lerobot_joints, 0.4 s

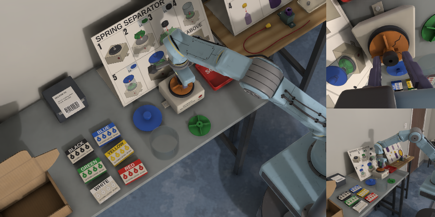R joints -46 42 -31 82 3 73 87, 573 278 889, 0 1 -100, -99 11 0, 38. Torso joints 411. Camera -221 815 2521, 39 -23 -89, -57 -82 -4
{"j1.pos": -46.3, "j2.pos": 42.3, "j3.pos": -30.8, "j4.pos": 81.8, "j5.pos": 3.4, "j6.pos": 73.2, "j7.pos": 86.9, "grip.pos": 53, "t1.pos": 411.3}

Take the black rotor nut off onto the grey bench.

{"j1.pos": -55.5, "j2.pos": 45.7, "j3.pos": -48.2, "j4.pos": 85.8, "j5.pos": 15.3, "j6.pos": 76.5, "j7.pos": 128.9, "grip.pos": 53, "t1.pos": 411.8}
